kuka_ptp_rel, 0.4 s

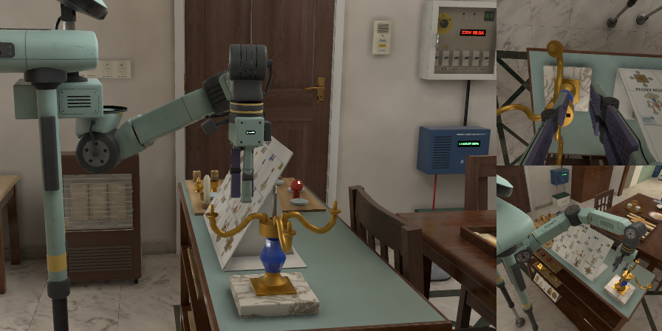R joints 20 115 82 79 65 101 81, 466 -494 215, -1 -1 -100, 7 100 -1, 30. Torso joints 618. Base. Camera 139 -1622 515, 28 94 -21, 96 -28 2

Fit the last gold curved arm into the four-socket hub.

PTP_REL {A1 -18.82, A2 1.38, A3 -8.87, A4 16.48, A5 -5.02, A6 0.10, A7 -21.96}
SET_torso({t1 -0.9})
